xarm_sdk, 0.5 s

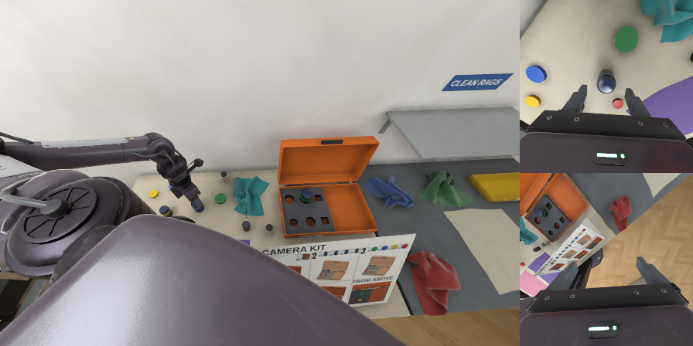R 379 -343 537, 0 0 -100, 0 -100 0, 110. L 252 441 97, 0 0 -100, -17 -99 0, 70. Base. Head 32 54. Camera 115 39 731, 50 30 -81, 52 -85 0
right.set_servo_cartesian([378.9, -342.5, 537.3, -180.0, 0.1, 0.0])
right.set_gripper_position(850)
left.set_servo_cartesian([251.6, 440.9, 97.1, 179.9, 0.0, -9.5])
left.set_gripper_position(544)
base.move(0.0, 0.0, 0.0)
head.move(31.5, 54.4)

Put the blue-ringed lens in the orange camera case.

right.set_servo_cartesian([379.2, -342.3, 537.3, -179.9, 0.1, 0.0])
left.set_servo_cartesian([251.8, 441.0, 56.7, 179.9, -0.1, -9.6])
left.set_gripper_position(513)
base.move(0.2, 0.0, 0.0)
head.move(31.4, 54.3)
